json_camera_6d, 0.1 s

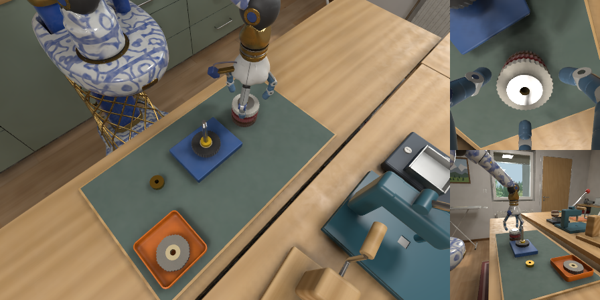R 58 -138 671, -2 49 87, 26 -84 47, 90, tips 0 -52 146, 46 27 146, -46 27 146. Base. Camera 1411, 2 -48 -88
{"arm": {"position": [0.058, -0.138, 0.671], "rotation": [-0.966, -0.234, 0.111, 0.258, -0.842, 0.473], "gripper": 0.090, "thumb": [0.000, -0.052, 0.146], "index": [0.046, 0.027, 0.146], "middle": [-0.046, 0.027, 0.146]}, "base": [0.000, 0.000, 0.000]}

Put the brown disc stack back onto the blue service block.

{"arm": {"position": [0.058, -0.123, 0.698], "rotation": [-0.966, -0.234, 0.112, 0.258, -0.842, 0.473], "gripper": 0.090, "thumb": [0.000, -0.052, 0.146], "index": [0.046, 0.027, 0.146], "middle": [-0.046, 0.027, 0.146]}, "base": [0.000, 0.000, 0.000]}
